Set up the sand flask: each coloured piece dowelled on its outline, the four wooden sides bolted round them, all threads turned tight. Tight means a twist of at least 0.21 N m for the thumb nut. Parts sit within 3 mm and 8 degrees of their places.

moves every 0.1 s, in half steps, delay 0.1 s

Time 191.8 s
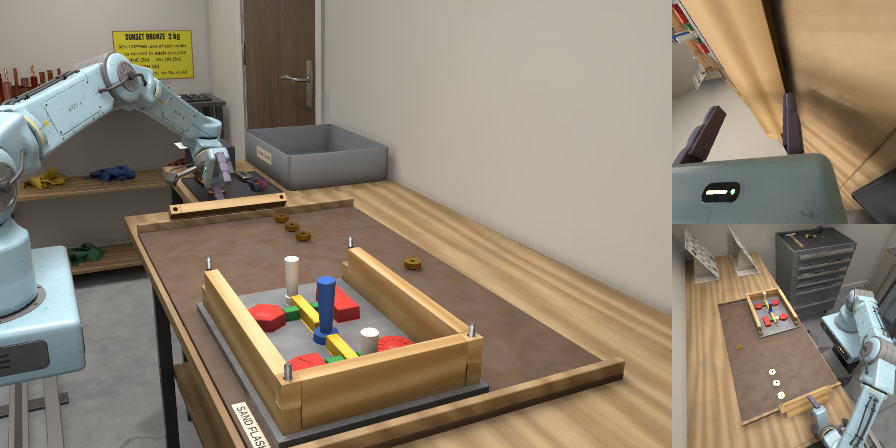C519 R437606588531564430473576558072e391539557

R499476485552502523484e564362428
R497478483556502526500e562374419
R495478485560500527500
R497476487560500527500
R501476488560500527500
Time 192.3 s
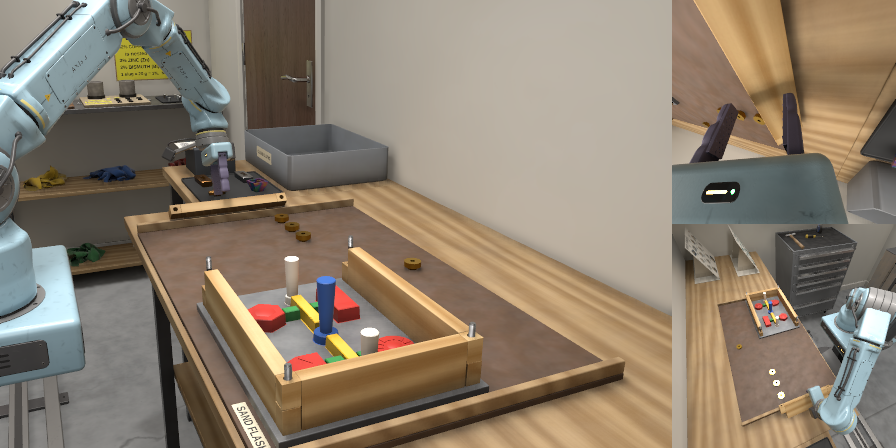C519 R436599584512595472461530587056e405505539

R499474485560500527500
R498470481558500527500e558444398
R503470476547500520500e547458412
R505476475530500513500
R501488484513500507500
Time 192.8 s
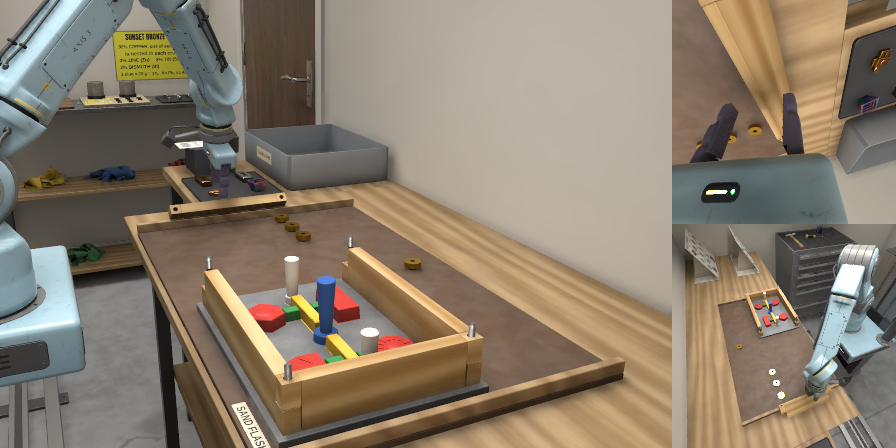C519 R436592578491597521461477589056e419487513

R501498494
R500502500502498500500
hold
R502502500500500500500
hold
